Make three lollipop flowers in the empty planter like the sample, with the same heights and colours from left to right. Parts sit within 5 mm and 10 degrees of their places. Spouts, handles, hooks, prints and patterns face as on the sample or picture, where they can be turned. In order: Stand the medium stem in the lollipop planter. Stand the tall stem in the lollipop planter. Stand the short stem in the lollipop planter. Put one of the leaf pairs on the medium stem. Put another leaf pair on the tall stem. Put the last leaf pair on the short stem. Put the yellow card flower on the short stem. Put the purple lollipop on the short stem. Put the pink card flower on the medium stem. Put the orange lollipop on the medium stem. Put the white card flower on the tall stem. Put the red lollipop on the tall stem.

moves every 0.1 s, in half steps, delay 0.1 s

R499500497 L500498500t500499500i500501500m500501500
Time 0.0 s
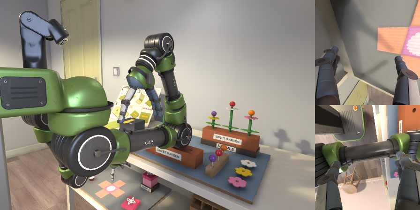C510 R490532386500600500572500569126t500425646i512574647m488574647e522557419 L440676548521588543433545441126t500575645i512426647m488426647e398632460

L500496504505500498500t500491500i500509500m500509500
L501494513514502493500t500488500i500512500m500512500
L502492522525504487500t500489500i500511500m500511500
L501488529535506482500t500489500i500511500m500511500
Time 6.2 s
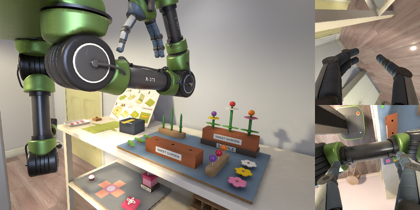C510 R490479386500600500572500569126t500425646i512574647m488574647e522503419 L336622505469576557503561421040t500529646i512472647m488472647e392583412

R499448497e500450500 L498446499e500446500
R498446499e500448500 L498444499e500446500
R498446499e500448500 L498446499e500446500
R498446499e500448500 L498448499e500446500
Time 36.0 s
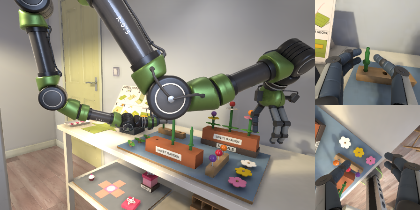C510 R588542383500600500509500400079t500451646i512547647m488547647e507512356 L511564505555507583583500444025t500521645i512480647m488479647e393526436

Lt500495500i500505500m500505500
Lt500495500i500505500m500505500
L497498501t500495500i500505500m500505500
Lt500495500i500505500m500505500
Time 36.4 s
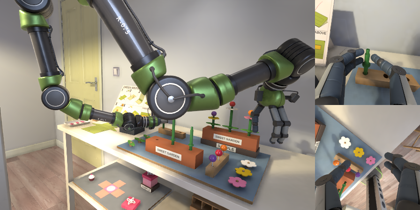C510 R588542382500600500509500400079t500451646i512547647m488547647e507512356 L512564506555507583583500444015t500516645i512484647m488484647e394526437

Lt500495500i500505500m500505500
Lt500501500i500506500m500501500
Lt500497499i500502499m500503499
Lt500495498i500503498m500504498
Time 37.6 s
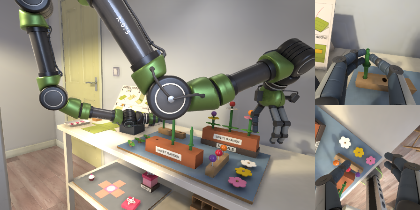C510 R588542383500600500509500400079t500451646i512547647m488547647e507512356 L512557506556508583583500444007t500512646i512488647m488488647e391526435

L490446457502508501500
L484456422500516500500
L481464393501524498500
L476474373501530498500
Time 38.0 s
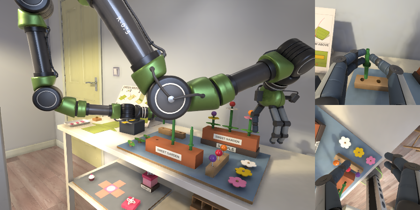C510 R588542383500600500509500400079t500451646i512547647m488547647e507512356 L511550500559507581581500441007t500512646i512488647m488488647e386527433

L475480366501534498500
L476486363500536500500
L476490363500536500500
L476494363500536500500
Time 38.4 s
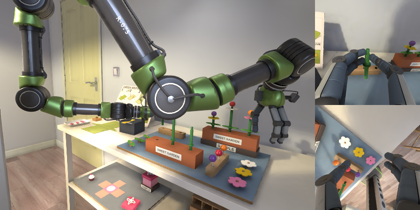C510 R588542382500600500509500400079t500451646i512547647m488547647e507512356 L508546478572507569569500428007t500512646i512488647m488488647e374526429

L476498363500534500500
L479504368501532498500
L479510377501528498500
L484514407501522498500
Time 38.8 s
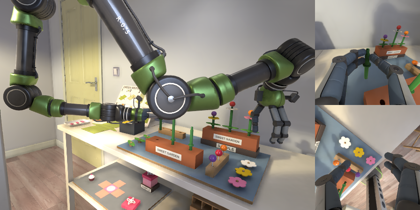C510 R588542382500600500509500400079t500451646i512547647m488547647e507512356 L505546452585507552552500415007t500512646i512488647m488488647e363525429

L489518437500514500500
L491516468500508500500
hold
hold
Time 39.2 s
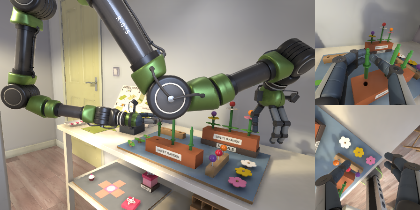C510 R588542383500600500509500400079t500451646i512547647m488547647e507512356 L503549442589507545545500411007t500512646i512488647m488488647e362525431

L498500499
hold
hold
L496500498501502503500
L492502494501502509500
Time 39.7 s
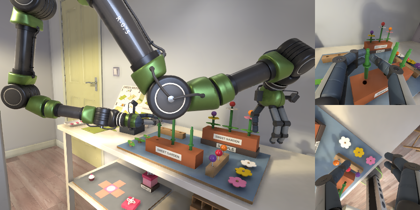C510 R588542382500600500509500400079t500451646i512547647m488547647e507512356 L503549442589507545545500411007t500512646i512488647m488488647e362525431

L489504495502500512500
L490508498503498510500
L492510499
L496512500
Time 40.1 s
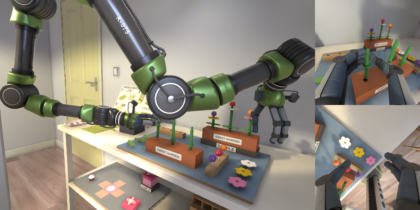C510 R588542382500600500509500400079t500451646i512547647m488547647e507512356 L502550441589511545544504411007t500512646i512488647m488488647e360524431

L496514498499500502500
L498514499
L498514499
L498516499
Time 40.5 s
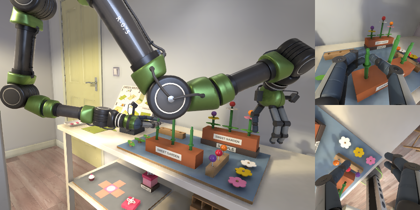C510 R588542382500600500509500400079t500451646i512547647m488547647e507512356 L502552441589512545545504411007t500512646i512488647m488488647e361524431

L496498500
L496494500i500505498m500503499
hold
hold
